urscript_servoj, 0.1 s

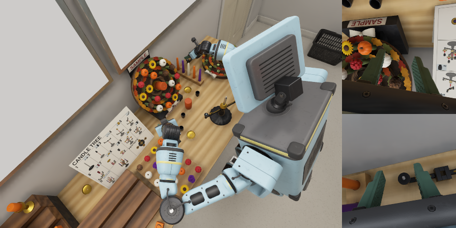R joints 94 32 -63 54 -130 48 25, 791 -339 95, 71 0 -71, -1 -100 -1, 48. L joints 107 67 -76 124 -112 63 36, 532 253 203, 58 -27 -77, 42 91 0, 45. Torso joints 415. Base. Camera 166 492 1113, 36 -30 -88, -78 -62 -11
servoj([1.6432, 0.5555, -1.1043, 0.9361, -2.2668, 0.8416, 0.4278]) # right
rq_move(144) # right
servoj([1.8621, 1.1670, -1.3337, 2.1589, -1.9565, 1.0972, 0.6200]) # left
rq_move(151) # left
set_torso([0.415])
set_base([0.000, 0.000, 0.0000])

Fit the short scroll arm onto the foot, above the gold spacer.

servoj([1.6415, 0.5512, -1.1046, 0.9280, -2.2672, 0.8361, 0.4257]) # right
